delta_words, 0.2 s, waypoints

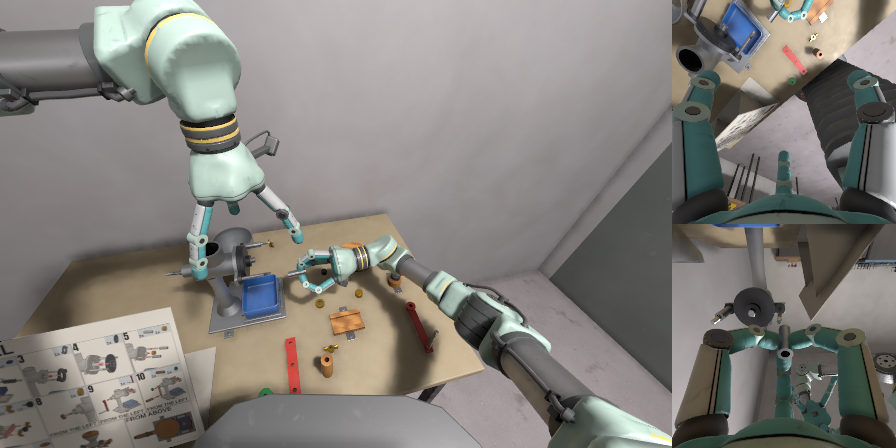R -97 505 404, -97 7 -23, 17 -50 -85, 10, tips 0 -12 132, 12 7 131, -12 7 132. L -143 269 288, 0 100 0, 100 0 -1, 142, tips 0 82 147, 71 -41 147, -71 -41 147. Base. Camera 1468, 0 65 76, 100 0 0

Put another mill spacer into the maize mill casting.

R left 30 up 5 away 2 tipnear 1 tipleft 4 close 10t500507496i490494493m510495493 L left 1
